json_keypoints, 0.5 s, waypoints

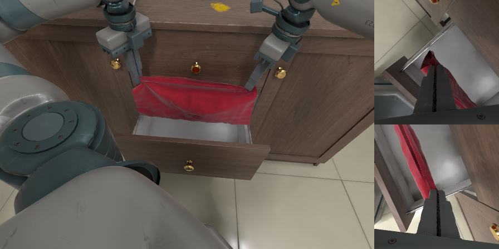R 537 268 672, -3 22 -97, 98 20 1, 2. L 306 519 669, 5 7 -100, 98 17 6, 2. Camera 103 60 1035, 41 47 -78, 75 -66 0
{"right": {"points": [541.4, 241.8, 789.2, 526.5, 265.9, 672.1, 548.3, 270.4, 672.4]}, "left": {"points": [300.2, 510.8, 788.9, 316.5, 520.9, 670.0, 294.7, 517.2, 668.7]}}

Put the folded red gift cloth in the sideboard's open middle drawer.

{"right": {"points": [486.8, 216.8, 620.1, 476.7, 218.6, 500.1, 491.7, 231.8, 500.7]}, "left": {"points": [285.6, 489.0, 615.3, 267.6, 481.3, 496.3, 246.6, 471.8, 502.5]}}
